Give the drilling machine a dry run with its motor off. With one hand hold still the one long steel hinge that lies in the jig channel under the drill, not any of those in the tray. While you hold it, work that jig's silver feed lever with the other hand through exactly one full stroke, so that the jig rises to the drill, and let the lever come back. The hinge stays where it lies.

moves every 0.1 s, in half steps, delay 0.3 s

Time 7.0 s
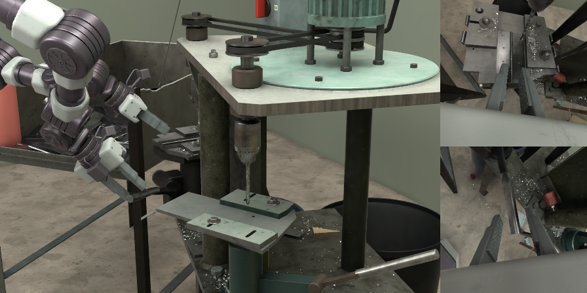C518 R450652619562575523578444473042e431553557 L465627657573564522528500404020e355585678

R506506504500500500460 L501510502
R503502501500500500460 L501514504
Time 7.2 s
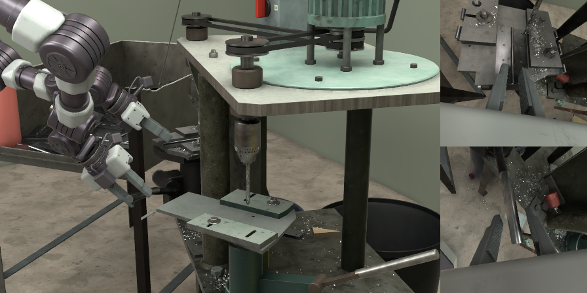C518 R452655620562575523578444473042e430555558 L466630658573564522528500404020e355585677

hold
hold
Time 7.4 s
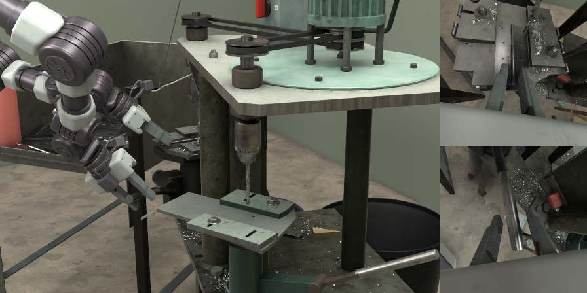C518 R453656620562575523578444472039e430555559 L466631658574564522528500404017e355585676

hold
hold
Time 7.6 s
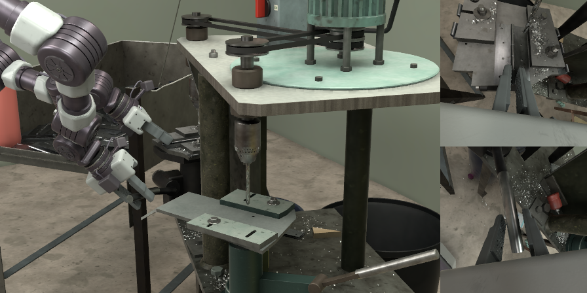C518 R453657620562575523578444472023e429556559 L467631657574564522528500404007e356585676

hold
hold
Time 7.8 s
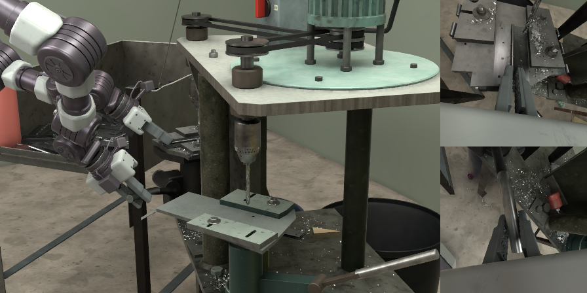C518 R453657620562575523578444472019e429556559 L467631657574564522528500404007e356585676

R499512503502496489500 L497510503
R498524501509496478500e480538533 L497508503
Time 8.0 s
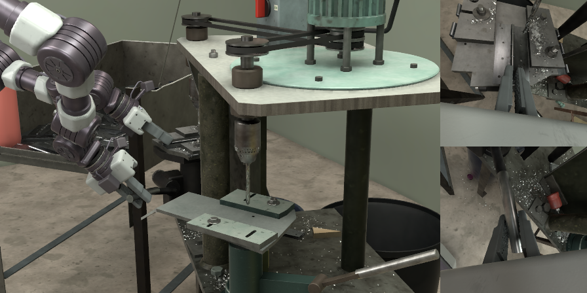C518 R454657620563575522577444471018e429556559 L467631657574564522528500404007e356585676

R498540501515498469500e461566546 L497502503
R500548500516498467500e441586549 L497500503
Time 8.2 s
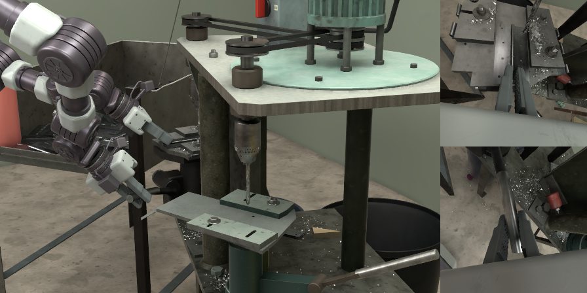C518 R454657620563574522577443471018e429556560 L467631657574564522528500404007e356585676

R504550501516500467500e424596544 L497500503
R506548504515500469500e411596530 L497502503
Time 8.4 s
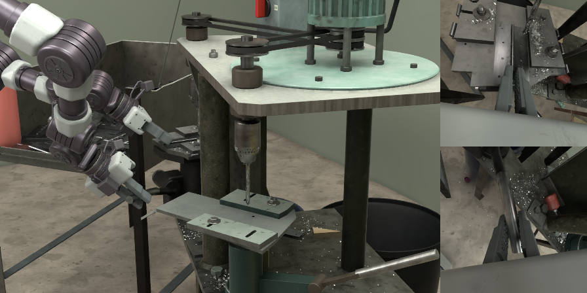C518 R454658620570567526572437470018e426561564 L467631657574563522528500404007e356584676

R508546506513500472500e403592520 L497502503
R508540506510498475500e403580513 L497506503
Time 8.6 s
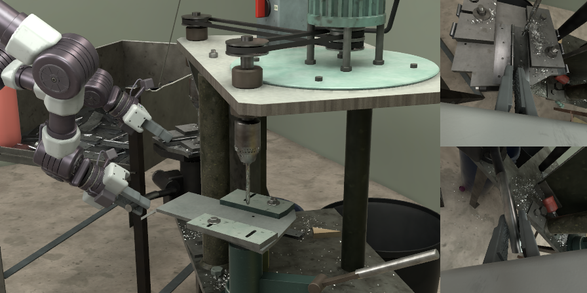C518 R454662620578555530563431465018e419571569 L467629657574563522528500404007e356584676

R508534506506498481500e412562514 L497508503
R508528506504500488500e424546514
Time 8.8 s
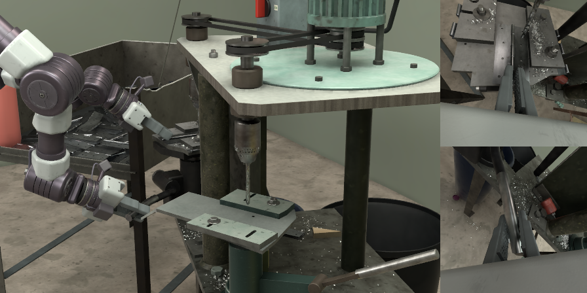C518 R454665621584544533554426460018e410580571 L467628657574563522528500404007e356584677

R506526504502500495500
hold
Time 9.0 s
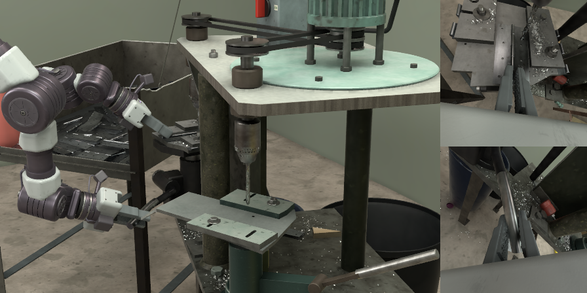C518 R455668621588533535546422457018e401586573 L467627657574563522528500404007e356584677

hold
hold
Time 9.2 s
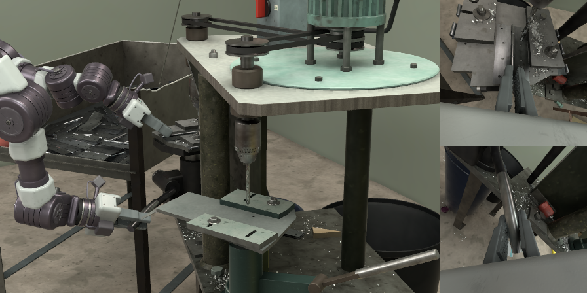C518 R456668621589530535544421457018e397588573 L467627657575563522528500404007e356584676

R498518501496500512500 L497516503
R495508498491500522500e548470468 L497520503
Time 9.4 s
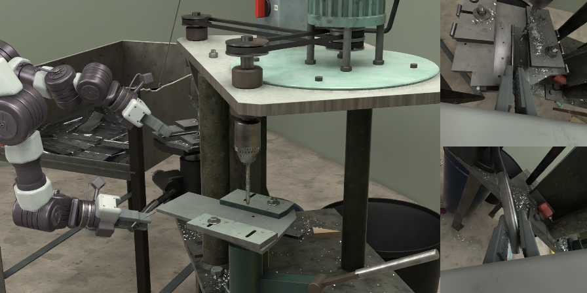C518 R456668621589530535543421457018e397589573 L467627657575563522528500404007e356584677

R492498496485500531500e569452448 L498524505
R489484498481498536500e575440435 L498528505
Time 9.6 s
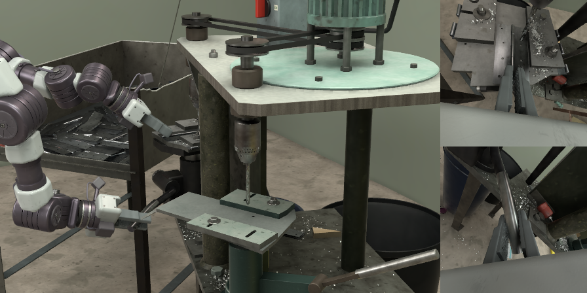C518 R456668621589530535544421457018e399588572 L467627657575563522528500404007e356584677

R489478498480498539500e568436429 L498530505
R491476499483498536500e550442431 L498528505
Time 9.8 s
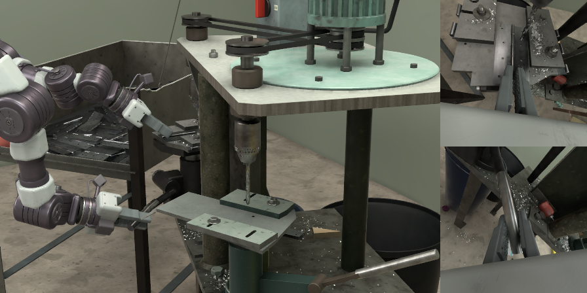C518 R455667621586538534550424458018e406583568 L467627657574563521528500404007e356584677

R494478500485496531500e534452441 L498526505
R494478502487496528500 L498524505
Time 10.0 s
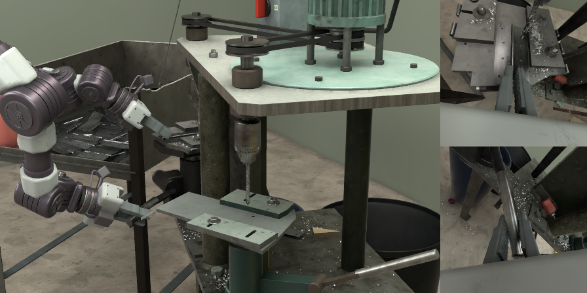C518 R454664620581551530559428463018e414576560 L467628657574563521528500404007e356584676

R494484502490498525500 L498520505
R496490501492498520500
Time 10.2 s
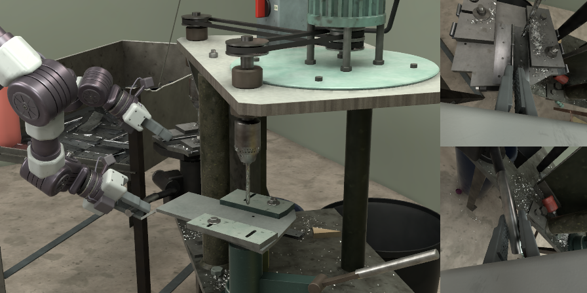C518 R454660620572564526569435468018e418570554 L467630657574564521528500404006e356585676

R494498500
R496498501
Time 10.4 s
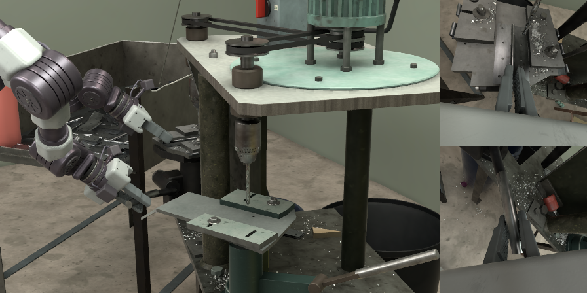C518 R454657620567570524574439471018e420567549 L467631657574564521528500404006e356585676

R496498501497498503500
hold
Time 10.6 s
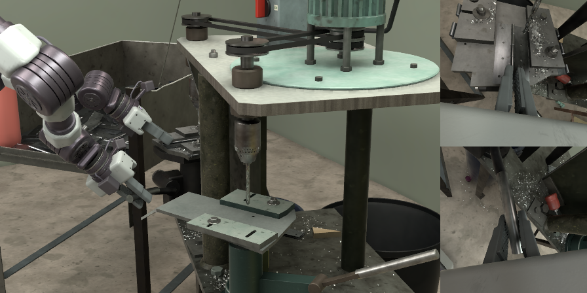C518 R454657620564573523577443471018e420566548 L467631657574564521528500404006e356585676

hold
R496496501497498503516 L497506503
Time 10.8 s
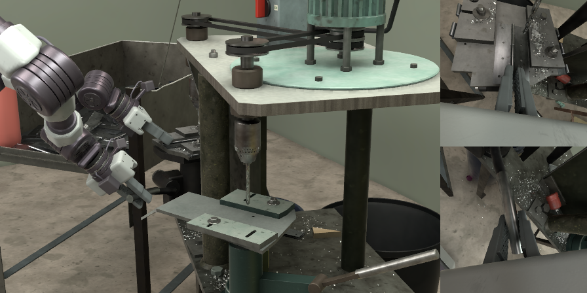C518 R454657620564574523577443471018e420566548 L467631657574564521528500404006e356585676

L497500503501500502507
R497498499
hold
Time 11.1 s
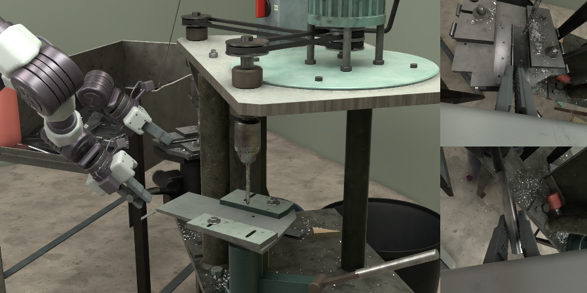C518 R454657620563574523577443472020e420566548 L467631657574564522528500404007e356585676

hold
R496498499500500500540 L496498501500500500540
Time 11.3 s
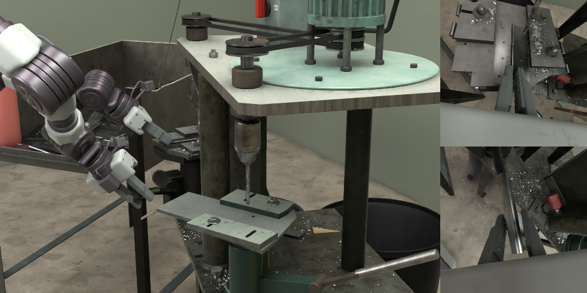C518 R454656621562575523578443472034e420566548 L467631658573564522528500404011e356585676

R485484495500500500540 L492476501500500500540
R471468489500500500540 L487452498500500500540
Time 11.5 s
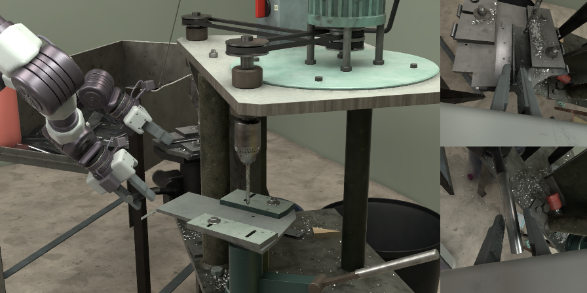C518 R454656620562575523578444473034e420566548 L467631658573564522528500404013e356585676

R459450485500500500540 L475428494500500500540e499494532
R452444483500500500535 L460422489500500500540
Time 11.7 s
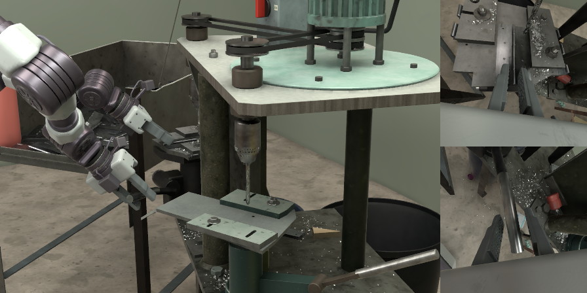C518 R453656620562575523578444473047e420566547 L466630658573564522528500404026e355585677

R454446484 L452430490500500500534
R460454489e515476495 L453444487
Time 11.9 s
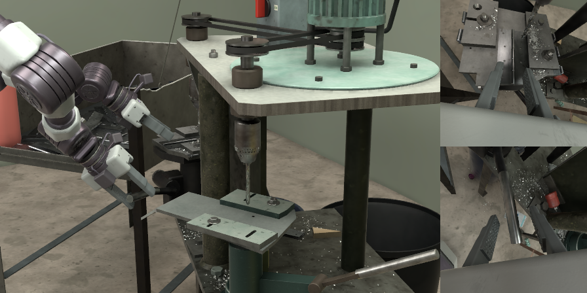C518 R449651619562575523578444473064e420564544 L464623657573564521528500404044e355584679

R469466492499500498500e517480505 L461462491
R478476493 L470476494
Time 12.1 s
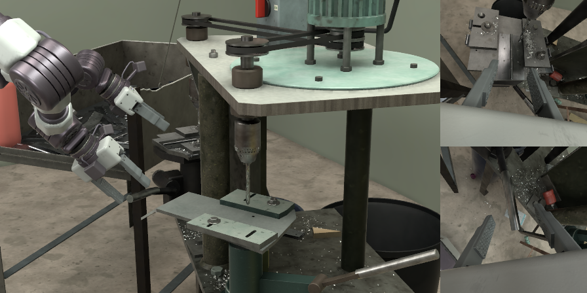C518 R444645617562575523578444472082e421561541 L460616656574564521528500404062e355584684

R486488496 L482488498
hold
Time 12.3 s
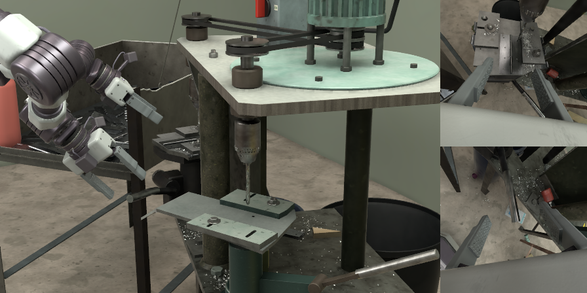C518 R441642616562575523578444472090e423559542 L456612655574564521528500404078e355582687

hold
hold
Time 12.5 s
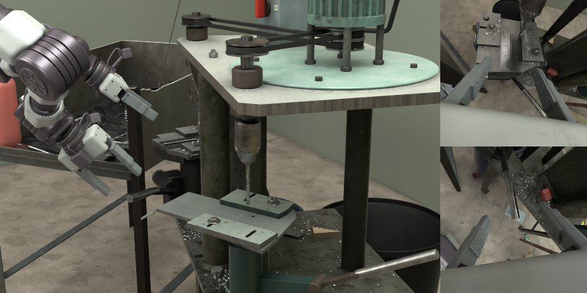C518 R440640615562575523578444473090e424558542 L454610654573564521528500404078e356581689

hold
hold
hold
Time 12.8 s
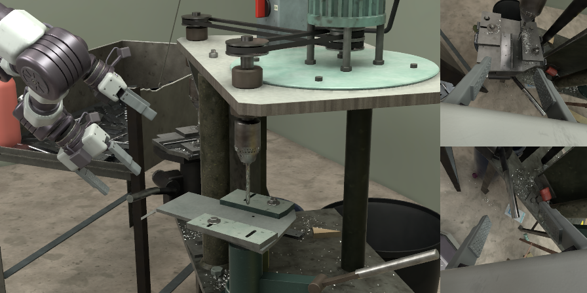C518 R440640615562575523578443473090e424558543 L454610654573565521528500404078e356581689

hold
R494500500
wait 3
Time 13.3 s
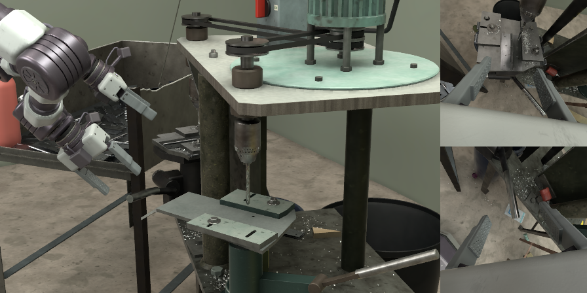C518 R440640615562575523578444473090e424558543 L454610654573564521528500404078e356581689

R497498499
hold
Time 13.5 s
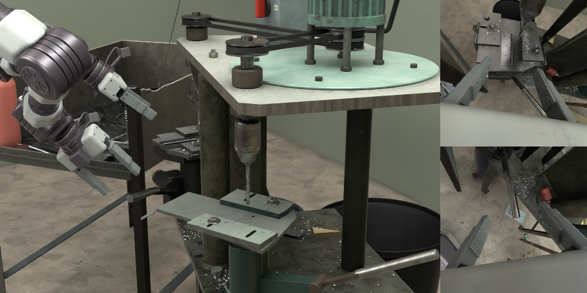C518 R440640615562575523578444473090e424558543 L454610654573564521528500404078e356581689

hold
hold
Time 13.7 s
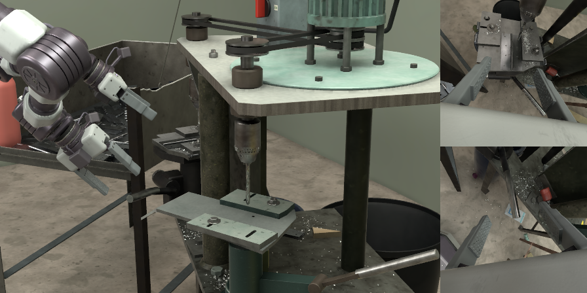C518 R440640615562575523578443473090e424558543 L454610654573564521528500404078e356581689

hold
hold
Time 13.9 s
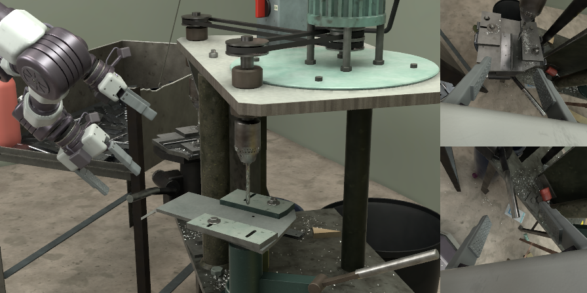C518 R440640615562575523578443473090e424558543 L454610654573564521528500404078e356581689

hold
hold
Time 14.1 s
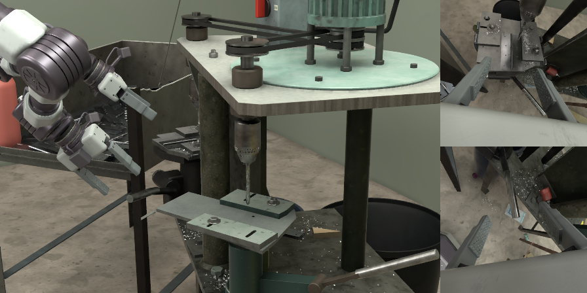C518 R440640615562575523578443473090e424558543 L454610654573564521528500404078e356581689

done
